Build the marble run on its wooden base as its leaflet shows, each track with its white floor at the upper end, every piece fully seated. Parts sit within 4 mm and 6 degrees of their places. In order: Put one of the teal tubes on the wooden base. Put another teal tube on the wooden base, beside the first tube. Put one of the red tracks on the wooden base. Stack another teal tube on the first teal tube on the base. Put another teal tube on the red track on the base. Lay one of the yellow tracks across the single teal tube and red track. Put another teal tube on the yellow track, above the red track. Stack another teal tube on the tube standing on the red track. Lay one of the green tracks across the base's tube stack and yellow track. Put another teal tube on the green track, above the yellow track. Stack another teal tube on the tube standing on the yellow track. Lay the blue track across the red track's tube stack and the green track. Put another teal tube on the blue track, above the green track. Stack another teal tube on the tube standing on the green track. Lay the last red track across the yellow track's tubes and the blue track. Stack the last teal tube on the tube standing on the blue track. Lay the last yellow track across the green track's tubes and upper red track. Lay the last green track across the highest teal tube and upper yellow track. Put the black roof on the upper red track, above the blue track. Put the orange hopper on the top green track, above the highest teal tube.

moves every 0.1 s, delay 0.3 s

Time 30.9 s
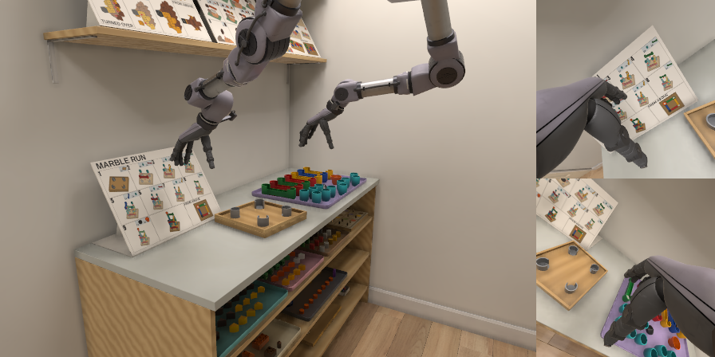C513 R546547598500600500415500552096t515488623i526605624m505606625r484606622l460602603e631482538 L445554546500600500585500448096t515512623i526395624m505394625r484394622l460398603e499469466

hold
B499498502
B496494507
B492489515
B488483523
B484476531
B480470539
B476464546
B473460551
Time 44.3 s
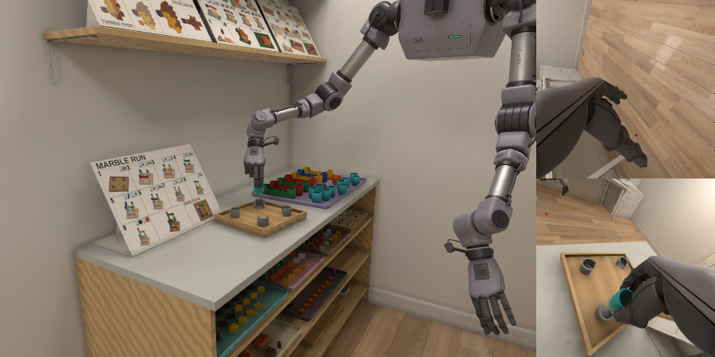C513 R493584600500600499497499400032t515522624i522568625m505570625r488543555l472540551e562505641 L645634465554584496554469579096t515512623i526395624m505394625r484394622l460398603e673518513

hold
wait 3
R504509504501500501500
R508518507502500501500
R508519506
R503513502
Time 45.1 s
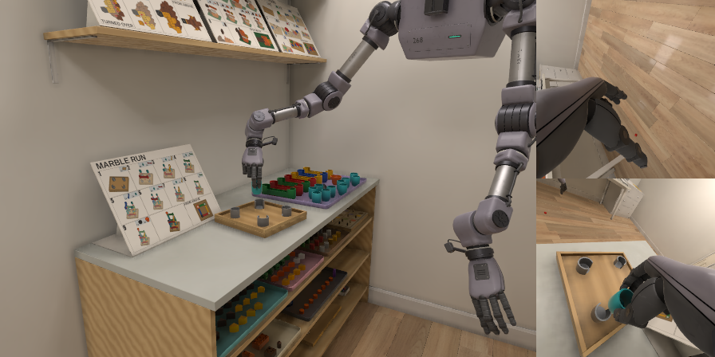C513 R491584599500600500497500400032t515522624i522568625m505570625r488543555l472540551e562505639 L645634466554584496553469579096t515512623i526395624m505394625r484394622l460398603e673518513

R499509500500500501500
R499508500
R501507500
R500506499
hold
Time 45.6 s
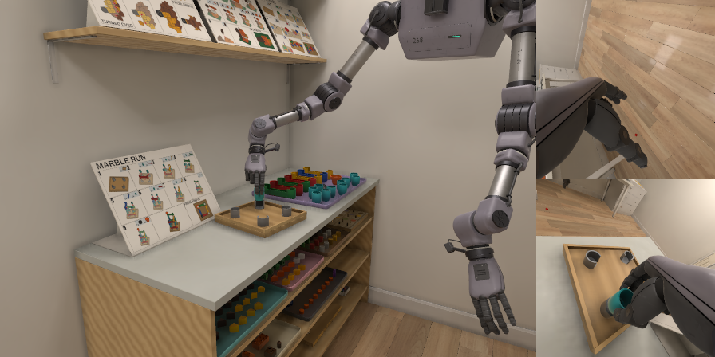C513 R494591601499600501497501400032t515522624i522568625m505570625r488543555l472540551e562505637 L645634466554584496554469579096t515512623i526395624m505394625r484394622l460398603e673518513

hold
hold
R500501500t502516496i499492498m500493498
R500502500t501505499i500497499m500498499
Rt500499500i500501500m500501500
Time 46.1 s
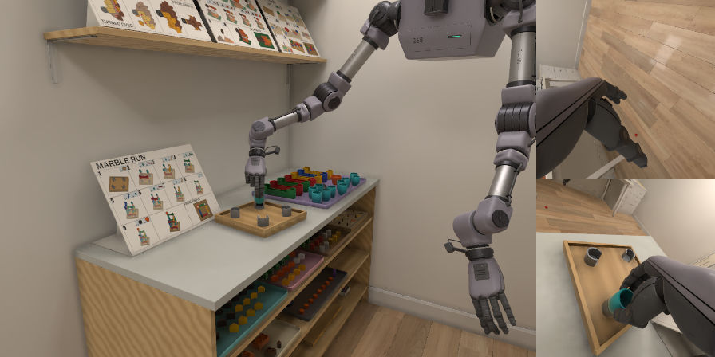C513 R494594601499600501497501400032t515522624i522568625m505569625r488543555l472540551e561505635 L645634466554584496553469579096t515512623i526395624m505394625r484394622l460398603e673518513

hold
Ri500501500m500501500
Rt500499500i500501500m500501500
Rt500497500i500503500m500503500
Rt500493500i501509500m500507500r500499503l500499502
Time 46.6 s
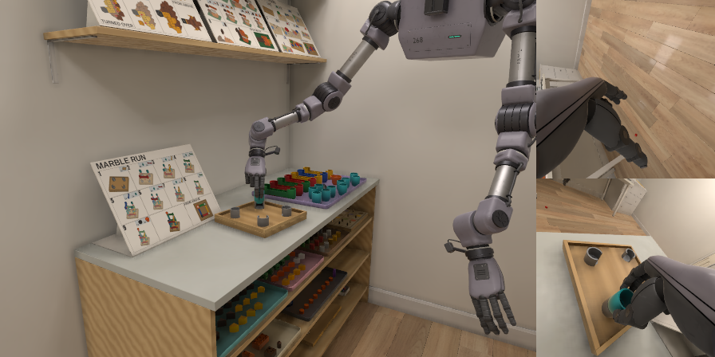C513 R494594601499600501497501400035t515520624i522569625m505571625r488543555l472540551e561505635 L645634466554584496553469579096t515512623i526395624m505394625r484394622l460398603e673518513

Ri501509500m500507500r500499505l500499504
Rt500497500r500499505l500499504
Rr500499505l500499505
R500495500r500499505l500499504
R500488501r500499505l500499504
R503479503
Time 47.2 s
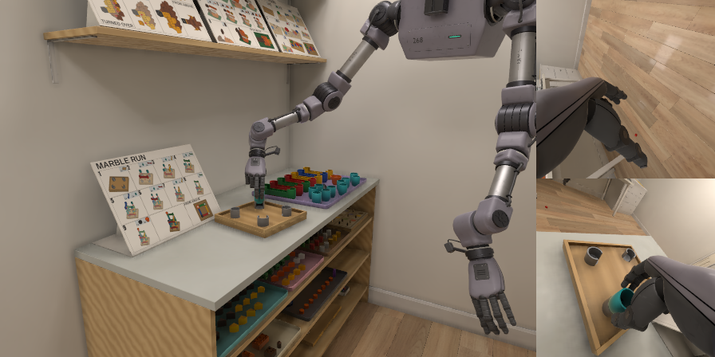C513 R494594601499600501497501400050t515514624i523579625m505579625r488542560l473539554e561505635 L645634466554584496553469579096t515512623i526395624m505394625r484394622l460398603e673518513

R508472505500499500500
R522478511500497499500
R537491518499495499500
R548503523499494499500
R549507524499494499500
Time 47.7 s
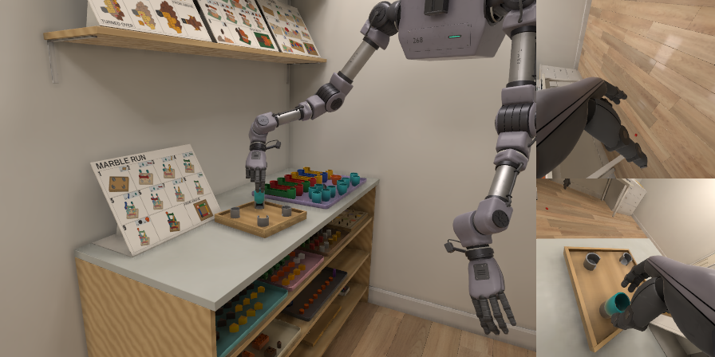C513 R495586602498600502497502400051t515514624i523580625m505579625r489540566l473538559e565506643 L645634465554584496553469579096t515512623i526395624m505394625r484394622l460398603e673518513

R548508524499494499500
R548508524499494499500
R549508524499494499500
R549508524499493499500
R548508524500493499500
